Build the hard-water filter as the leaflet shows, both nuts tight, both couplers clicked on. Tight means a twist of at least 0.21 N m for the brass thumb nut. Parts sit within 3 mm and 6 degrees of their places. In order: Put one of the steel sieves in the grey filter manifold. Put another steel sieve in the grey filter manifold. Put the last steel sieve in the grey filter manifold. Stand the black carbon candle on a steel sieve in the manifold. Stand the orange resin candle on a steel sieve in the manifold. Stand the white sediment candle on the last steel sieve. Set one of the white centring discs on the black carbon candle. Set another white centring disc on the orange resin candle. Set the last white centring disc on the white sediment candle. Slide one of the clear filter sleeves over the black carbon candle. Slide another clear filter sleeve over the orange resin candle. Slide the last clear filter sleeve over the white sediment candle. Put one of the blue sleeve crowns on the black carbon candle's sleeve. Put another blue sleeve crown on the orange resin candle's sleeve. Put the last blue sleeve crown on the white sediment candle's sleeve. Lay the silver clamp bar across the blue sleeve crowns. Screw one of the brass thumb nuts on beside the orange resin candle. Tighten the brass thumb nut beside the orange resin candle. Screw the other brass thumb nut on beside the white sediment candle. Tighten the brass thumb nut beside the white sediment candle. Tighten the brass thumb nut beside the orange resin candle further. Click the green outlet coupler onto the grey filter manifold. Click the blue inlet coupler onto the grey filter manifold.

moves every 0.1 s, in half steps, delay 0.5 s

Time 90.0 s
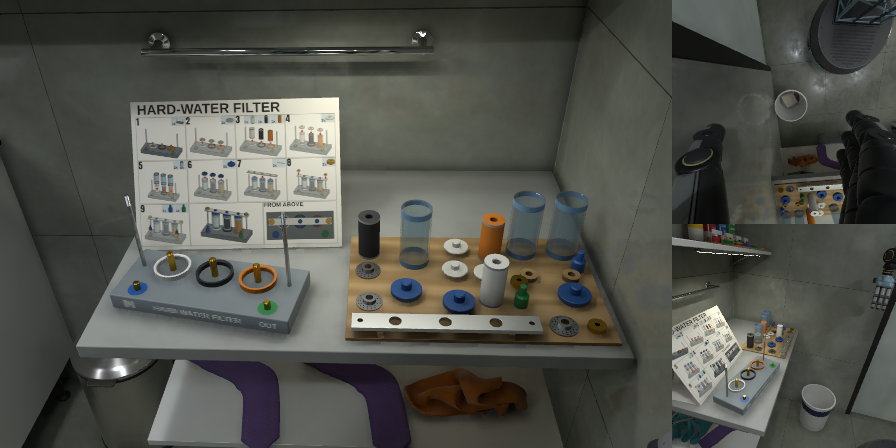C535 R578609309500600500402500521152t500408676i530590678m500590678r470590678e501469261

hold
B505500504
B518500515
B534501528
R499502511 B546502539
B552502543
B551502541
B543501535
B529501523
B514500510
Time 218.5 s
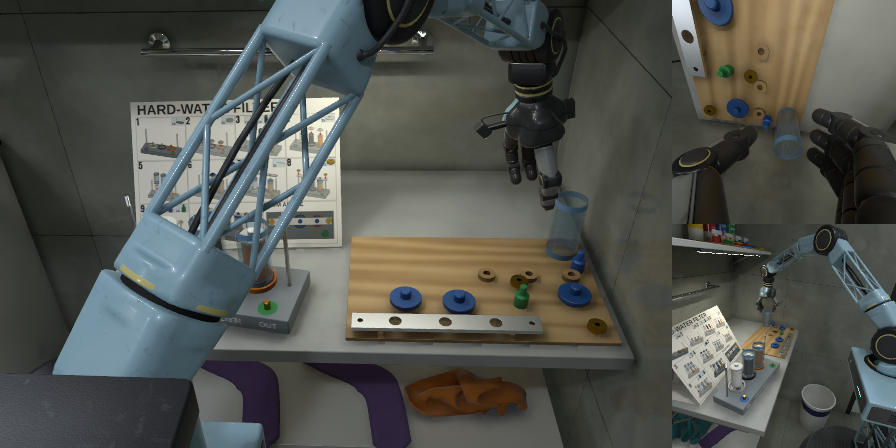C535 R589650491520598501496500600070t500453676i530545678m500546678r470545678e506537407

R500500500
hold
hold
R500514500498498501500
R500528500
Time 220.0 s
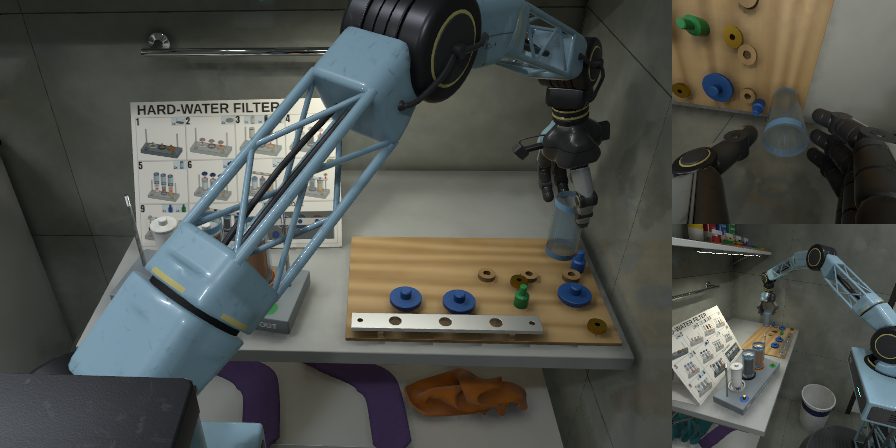C535 R604662494520598501495500600070t500453676i530545678m500546678r470545678e518555412

Rt500509500i500491500m500491500r500491500
Rt500511500i500489500m500489500r500489500
Rt500512500i500488500m500488500r500489500
Rt500501500i500500499m500499500r500501500
Rt500502499i500501499m500497498r500501499
Rt500506498i500500499m500494498r500500499
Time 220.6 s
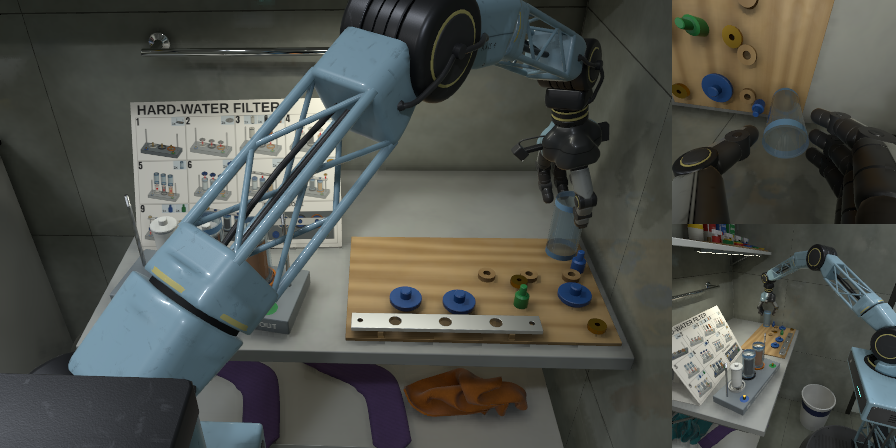C535 R604662494521598501495500600065t500455676i530542678m500543678r470542678e518555412

R500496500t500510497i500497499m500493498r500496499
R497470500
R486444499t500510498i500496500m500490499r500496500
R442436496
R397446491i500497500m500487498r500497500
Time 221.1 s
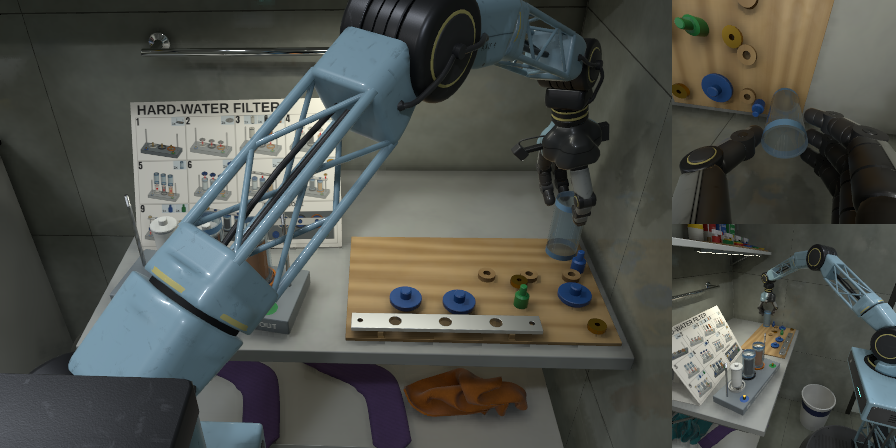C535 R604662494521598501495500600054t500461676i530535677m500539678r470535678e518555412

R376458488t500509499i500497500m500486498
R383466487500500500500m500485497r500498500
R400474489t500510498i500497500m500485497
R411478493
R420480493
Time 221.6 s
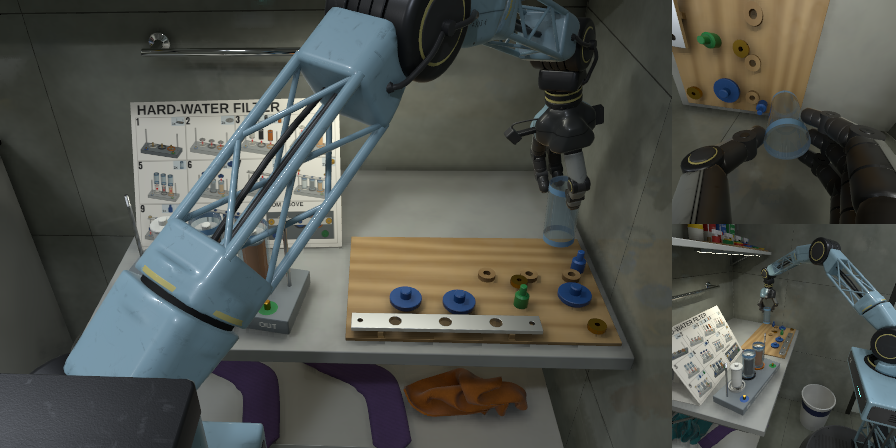C535 R597653494521598502494500600052t500465675i530530677m500541679r470530677e514548410

R428482494
R435482494
R438484494
R438486494
R438484494
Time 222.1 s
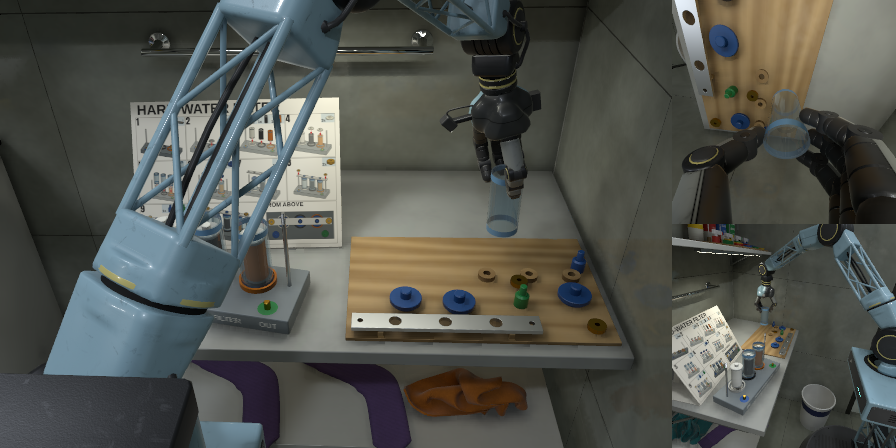C535 R570645491521598502494499600052t500465675i530528677m500540679r470528677e496529404

R438484494
R437482495
R432482493
R427482493500500500500
R418480492
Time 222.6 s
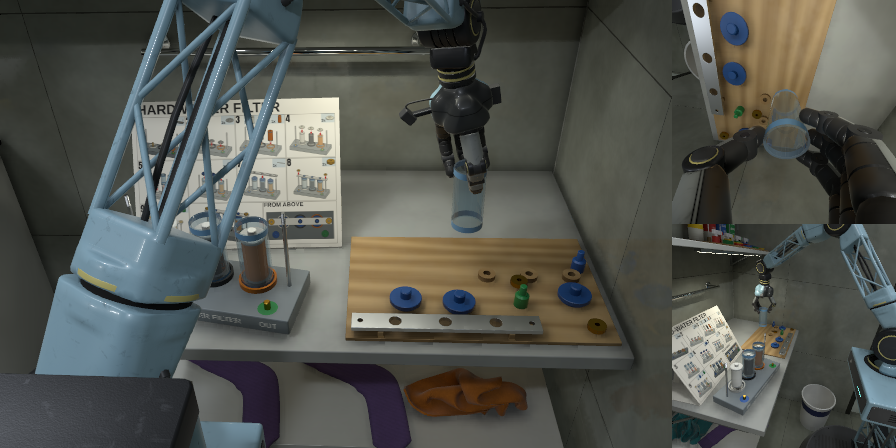C535 R553641489521598502494499600052t500465675i530528677m500540679r470528677e486521401

R410478491
R396472490
R380470489501500502500
R367466490e450470458
R362466489
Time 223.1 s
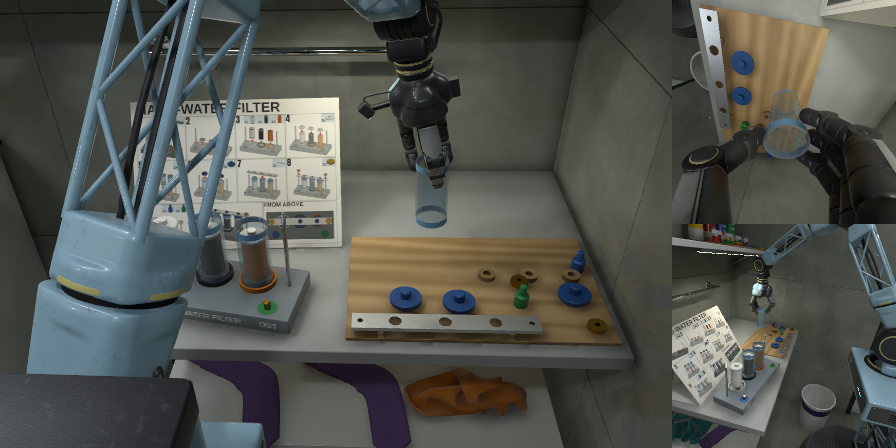C535 R535637487521598502494499600052t500465675i530528677m500540679r470528677e476514396

R361464487
R358464487
R358464487
R358468487
R358478487
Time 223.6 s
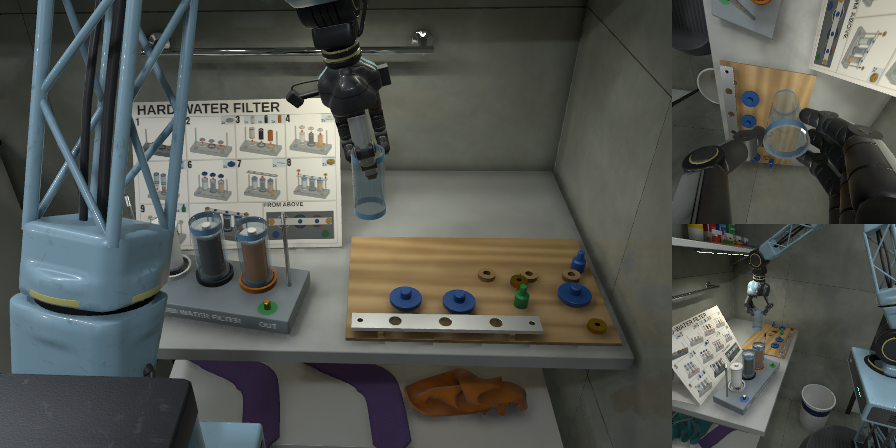C535 R505629485521598503494498600052t500465675i530528677m500540679r470528677e463506387

R355486487
R355494487501500502500
R358498487
R363500488
R373502490
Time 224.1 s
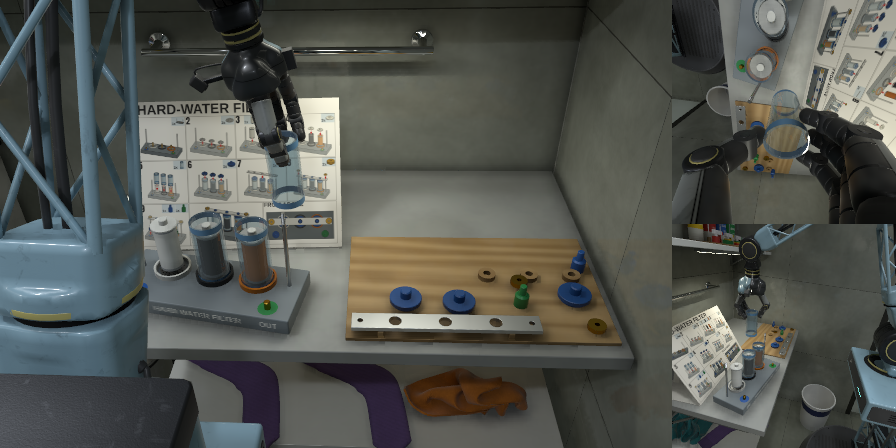C535 R468621481521598503494498600052t500465675i530528677m500540679r470528677e450501377

R394506491
R418512492
R449520495
R476524499
R494516499
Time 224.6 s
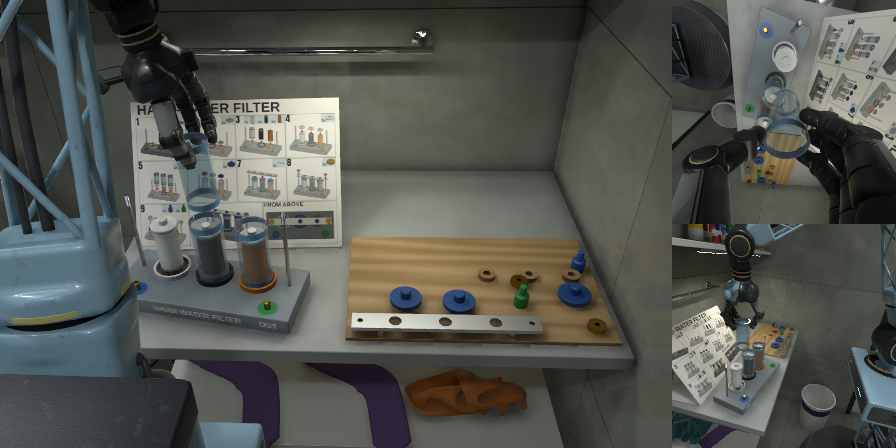C535 R432620478521598504495497600052t500465675i530528677m500540679r470528677e441500375

R500506500
hold
hold
hold
R502504499498500504500
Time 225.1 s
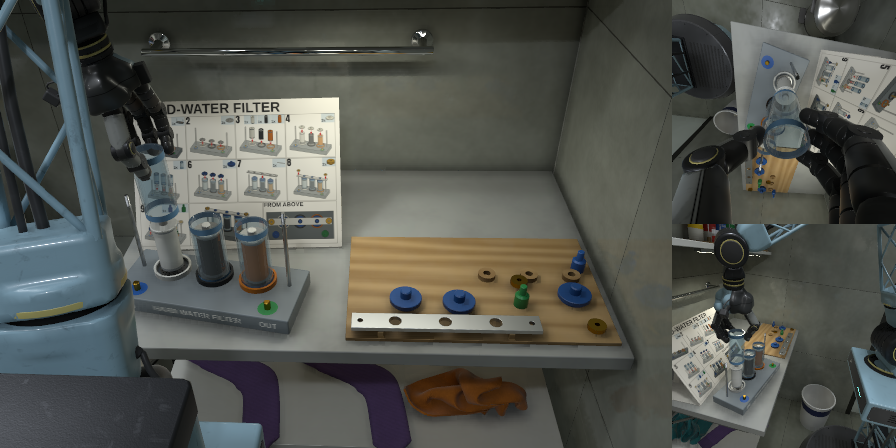C535 R416624476521598504494498600052t500465675i530528677m500540679r470528677e436501378

R503510500498500507500
R504516502499500506500
R500516500
R499516498
R500516500
R501516502
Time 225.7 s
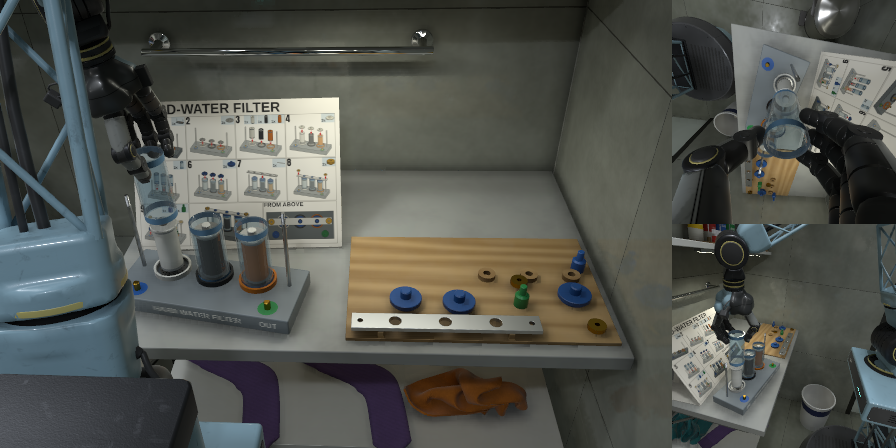C535 R416625476519598503495498600052t500465675i530528677m500540679r470528677e436501379

R500518500
R499524498
R502530499
R500534500
R500536500
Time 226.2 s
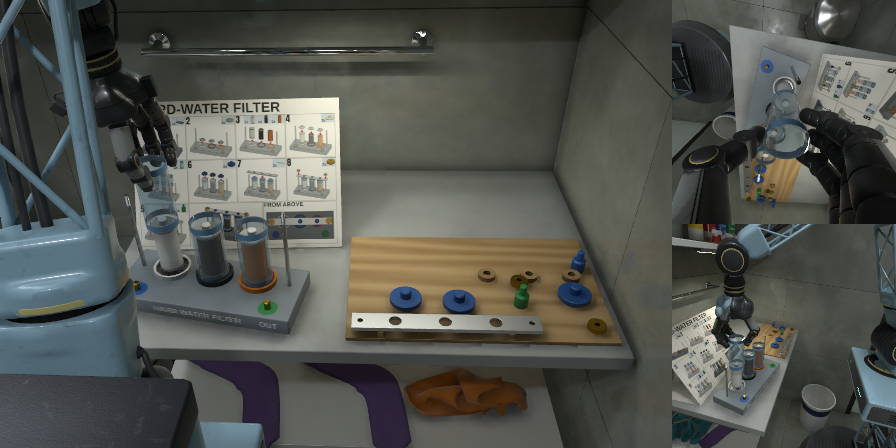C535 R417630477518598503495498600052t500465675i530528677m500540679r470528677e436502380

R500536500
R500536500t500510498i500497499m500484497r500499500
R500536500
R500534500
R500534500
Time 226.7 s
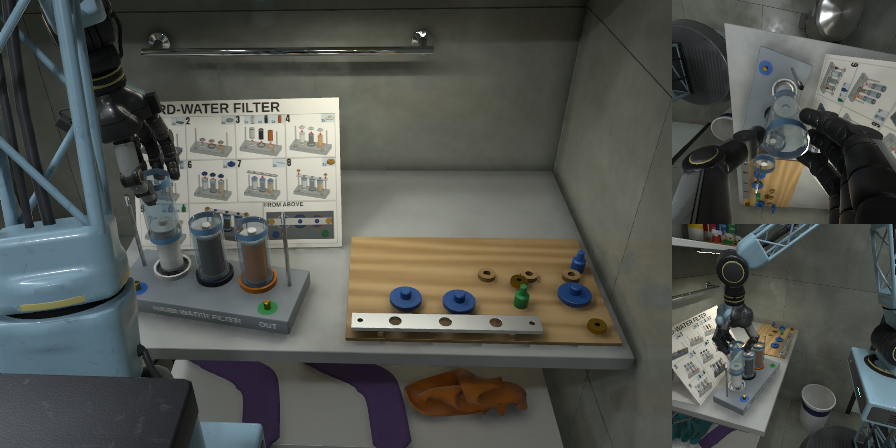C535 R417637476518598503495498600052t500465675i530528677m500540679r470528677e436503384

R502534499e502510522
R502536499e502512522
R500534500e499512521
R499528498
R499520498
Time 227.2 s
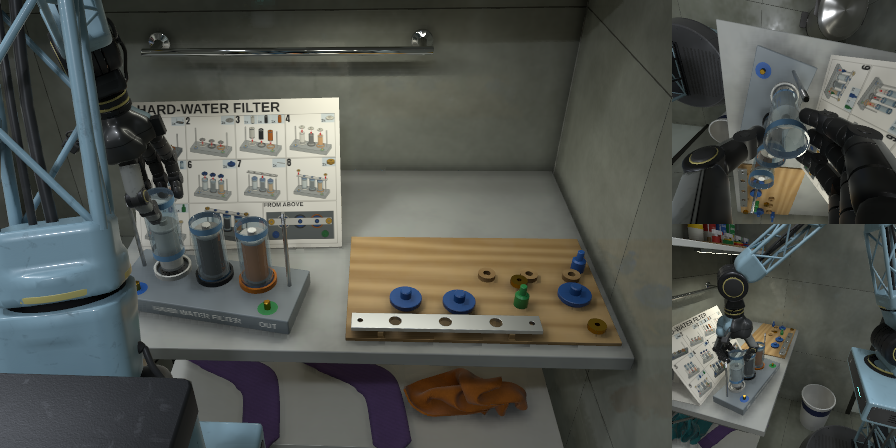C535 R417646477518598503495498600052t500464676i530528677m500540679r470527677e435506389

hold
hold
R500500500
hold
Rt500508499i500499500m500488498
